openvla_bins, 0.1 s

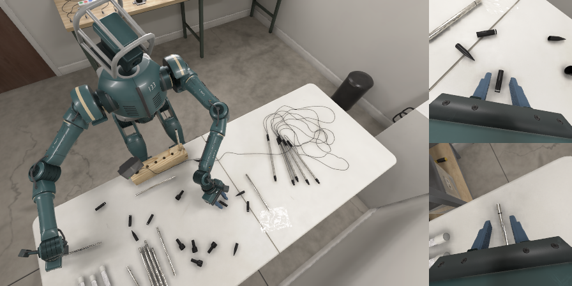R -664 478 850, -47 54 70, -32 -84 44, 40. L 40 288 988, 45 67 59, -54 73 -43, 40. Base. Camera 1770, 4 -49 -87

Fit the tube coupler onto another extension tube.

128 130 132 128 128 128 92 127 130 132 128 128 128 93 128 128 128
